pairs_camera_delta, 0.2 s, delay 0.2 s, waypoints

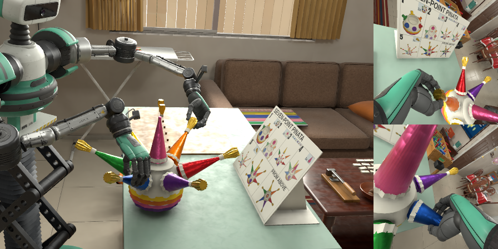R -159 165 1279, -18 95 24, 86 28 -43, 30, tips 15 24 124, 21 70 125, 4 68 125, -12 65 121, -27 72 109. L 26 -11 1578, -40 63 -67, -78 -62 -12, 21, tips 15 -25 125, 22 -63 126, 4 -59 126, -13 -54 122, -28 -56 109. Base. Camera 801, 7 -92 -37

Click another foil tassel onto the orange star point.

R: position x=+1 y=+1 z=+1 rotation rx=-0.1 ry=-0.2 rz=-0.2 grip=-13 thumb thumb_x=-1 thumb_y=-1 thumb_z=+0 index index_x=+0 index_y=+0 index_z=+0 little little_x=+0 little_y=+0 little_z=+0 | L: position x=-2 y=+7 z=-2 grip=-13 thumb thumb_x=+1 thumb_y=+1 thumb_z=+0 index index_x=+0 index_y=+0 index_z=+0 ring ring_x=+0 ring_y=+0 ring_z=+0 little little_x=+0 little_y=+0 little_z=+0 | base forward=+0 left=+0 turn_left=+0.0
